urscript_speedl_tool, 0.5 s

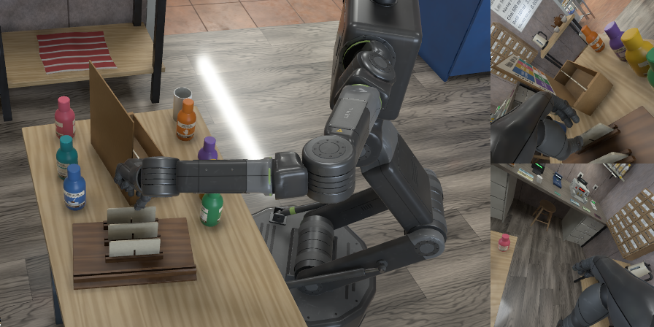R -68 735 1470, 0 100 0, -99 0 14, 96, tips 15 -12 123, 21 106 124, 4 106 125, -13 107 122, -28 104 102. L -83 1023 955, -18 98 5, 28 10 -95, 21, tips 15 -29 125, 24 -65 126, 6 -65 126, -10 -41 66, -21 -40 60. Base. Camera 1117, 10 68 73, 99 -14 0

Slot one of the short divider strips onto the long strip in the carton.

speedl(in_tool([0.000, 0.000, 0.000, 0.00, 0.00, 0.00]), a=5) # right
rq_move(0) # right
set_thumb([0.000, 0.000, 0.000]) # right
set_index([0.000, 0.000, 0.000]) # right
set_middle([0.000, 0.000, 0.000]) # right
set_ring([0.000, 0.000, 0.000]) # right
set_little([0.000, 0.000, 0.000]) # right
speedl(in_tool([-0.010, 0.000, 0.008, 0.00, -0.01, 0.09]), a=5) # left
rq_move(199) # left
set_thumb([0.000, 0.000, 0.000]) # left
set_index([0.000, 0.000, 0.000]) # left
set_middle([0.000, 0.000, 0.000]) # left
set_ring([0.000, 0.000, 0.000]) # left
set_little([0.000, 0.000, 0.000]) # left
set_base([0.000, 0.000, 0.000])
